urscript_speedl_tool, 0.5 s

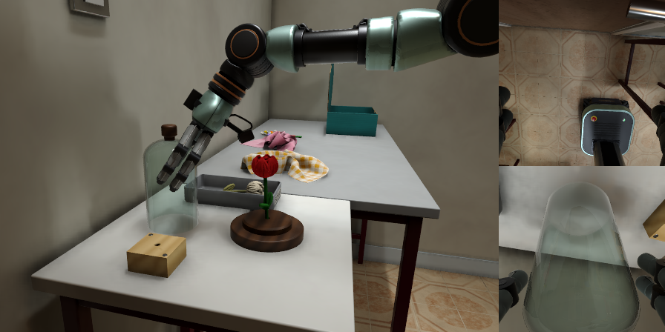R -127 169 589, -56 83 -6, 11 0 -99, 102, tips 0 -60 146, 12 59 147, -12 59 147. L -254 29 67, 0 100 0, 23 0 97, 126, tips 0 75 145, 12 -74 147, -12 -74 147. Camera 1073, 0 27 96, 100 -2 0

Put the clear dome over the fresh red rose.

speedl(in_tool([0.000, 0.000, 0.000, 0.00, 0.00, 0.00]), a=5) # right
rq_move(111) # right
set_thumb([0.000, 0.027, 0.000]) # right
set_index([0.000, -0.028, 0.000]) # right
set_middle([0.000, -0.027, 0.000]) # right
speedl(in_tool([0.000, 0.000, 0.000, 0.00, 0.00, 0.00]), a=5) # left
rq_move(0) # left
set_thumb([0.000, 0.000, 0.000]) # left
set_index([0.000, 0.000, 0.000]) # left
set_middle([0.000, 0.000, 0.000]) # left
